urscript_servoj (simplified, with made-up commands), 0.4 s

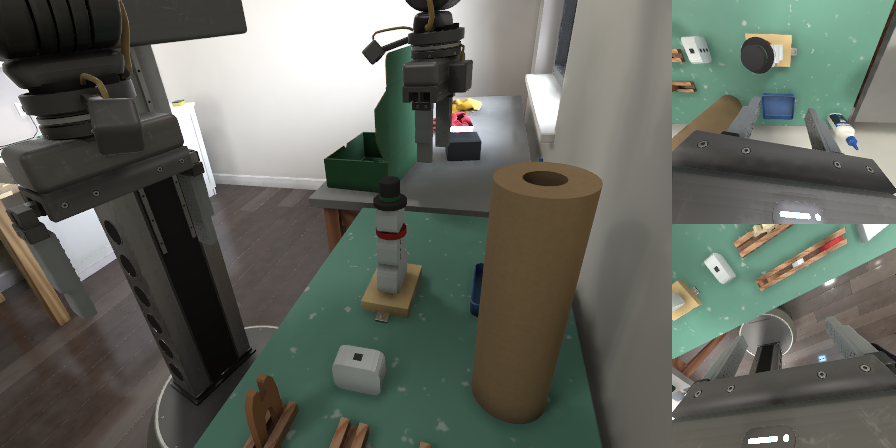R joints 83 41 -97 124 -84 -10 172, 416 -258 252, 0 0 -100, 0 -100 0, 110. L joints 102 11 -127 96 -55 8 -5, 524 130 250, 0 0 -100, -3 100 0, 62. Torso joints 849. Base. Camera 727 -376 422, -55 69 -48, 81 57 -10
right: servoj([1.4535, 0.7159, -1.6859, 2.1586, -1.4592, -0.1790, 3.0076])
right: rq_move(0)
left: servoj([1.7743, 0.1973, -2.2159, 1.6751, -0.9543, 0.1347, -0.0837])
left: rq_move(111)
set_torso([0.849])
set_base([0.000, 0.000, 0.0000])

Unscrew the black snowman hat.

right: servoj([1.4576, 0.7168, -1.6841, 2.1613, -1.4616, -0.1741, 3.0099])
left: servoj([1.8360, 0.1570, -2.2368, 1.7354, -0.9205, 0.1652, -0.8714])
set_torso([0.847])
set_base([0.000, 0.000, 0.0001])
